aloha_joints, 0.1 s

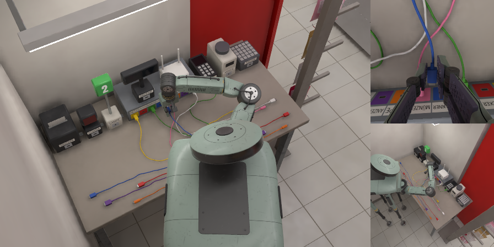R joints 29 109 -74 116 109 -94 67, 584 227 68, 8 2 -100, -40 92 -1, 16. Torso joints 573. Base. Camera -577 99 1771, 54 2 -84, 3 -100 -1
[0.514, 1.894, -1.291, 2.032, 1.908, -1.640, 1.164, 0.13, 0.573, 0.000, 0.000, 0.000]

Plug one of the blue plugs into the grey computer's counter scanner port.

[0.458, 1.865, -1.335, 1.979, 1.862, -1.615, 1.054, 0.00, 0.572, 0.000, 0.000, 0.000]
